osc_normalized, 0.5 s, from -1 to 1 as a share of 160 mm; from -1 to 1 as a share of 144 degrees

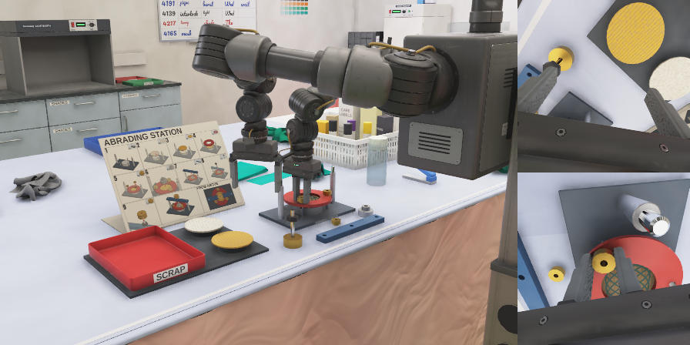R 562 14 75, 0 0 -100, 100 8 0, 27. L 519 235 172, 0 0 -100, 90 44 0, 110. Base. Camera -500 1137 596, 72 -64 -28, -67 -74 -2

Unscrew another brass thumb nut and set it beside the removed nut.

[0.003, 0.001, 0.001, 0.001, 0.001, 0.311, 0.75, 0.000, 0.000, 0.000, 0.000, 0.000, 0.000, -1.00, 0.000, 0.000, 0.000]
